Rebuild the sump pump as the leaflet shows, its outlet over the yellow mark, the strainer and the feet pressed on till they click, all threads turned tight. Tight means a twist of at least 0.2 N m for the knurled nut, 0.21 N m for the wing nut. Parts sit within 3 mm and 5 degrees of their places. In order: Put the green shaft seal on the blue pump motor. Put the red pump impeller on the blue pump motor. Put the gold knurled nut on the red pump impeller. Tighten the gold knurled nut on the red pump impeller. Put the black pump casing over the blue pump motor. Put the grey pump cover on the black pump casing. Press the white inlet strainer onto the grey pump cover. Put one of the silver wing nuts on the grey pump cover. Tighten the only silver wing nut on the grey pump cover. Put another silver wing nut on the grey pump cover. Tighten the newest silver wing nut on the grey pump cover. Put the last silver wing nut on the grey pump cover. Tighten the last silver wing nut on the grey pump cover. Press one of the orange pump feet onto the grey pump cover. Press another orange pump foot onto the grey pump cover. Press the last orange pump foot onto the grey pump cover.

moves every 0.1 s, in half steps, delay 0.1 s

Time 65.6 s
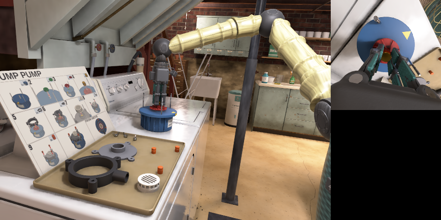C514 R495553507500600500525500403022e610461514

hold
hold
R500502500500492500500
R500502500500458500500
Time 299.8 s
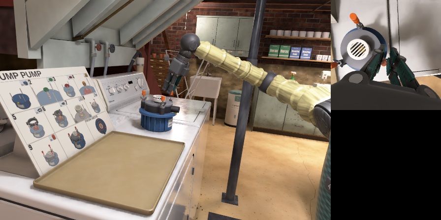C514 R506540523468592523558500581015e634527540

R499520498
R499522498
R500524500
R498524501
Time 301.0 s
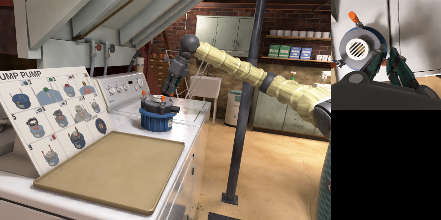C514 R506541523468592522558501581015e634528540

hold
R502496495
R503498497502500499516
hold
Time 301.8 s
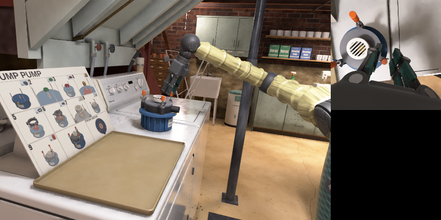C514 R506541522469592523558500581031e634528540

R503462501
R508446493
R518436479500500500540
R539438461500500500540
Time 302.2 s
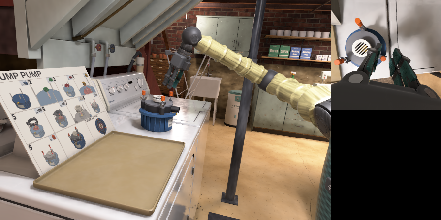C514 R508532522468592523558500581031e633525540

R557446444500500500540
R566456439500500500540
R564462441499500498537
R550472455
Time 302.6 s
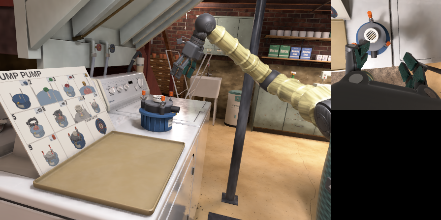C514 R522519508468592523558500581108e636525540

R534482469
R516492486499500498500
R504500494
hold
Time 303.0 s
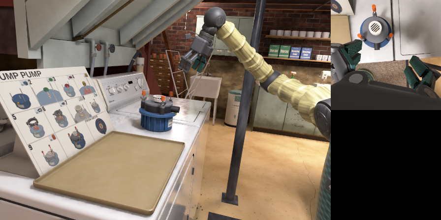C514 R526516505468592523558500581112e636525540

hold
hold
R501502497
hold
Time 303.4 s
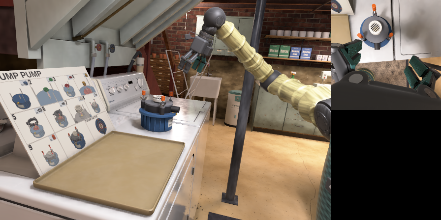C514 R526516505469592522558500581112e636525540

R501502497
hold
hold
hold
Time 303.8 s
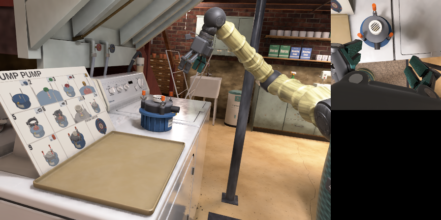C514 R527516505469592522558500581112e636525540

done
